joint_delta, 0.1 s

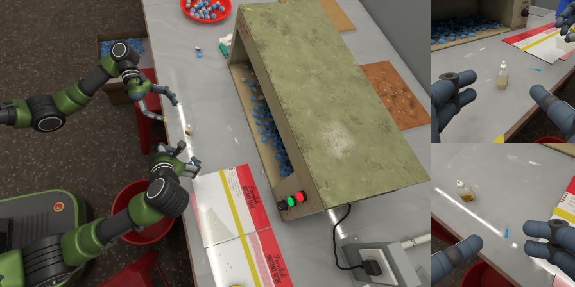R joints -10 57 65 56 -101 67, 790 42 101, 51 43 -74, 64 -77 0, 40, tips 0 -29 129, 12 28 131, -12 28 131. L joints 20 44 72 83 -110 34, 761 232 87, 69 -66 -31, -70 -72 -2, 60, tips 0 39 145, 12 -38 147, -12 -38 147. Torso joints 297. Camera 745 -229 793, 19 38 -90, 96 -25 10

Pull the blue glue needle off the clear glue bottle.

done
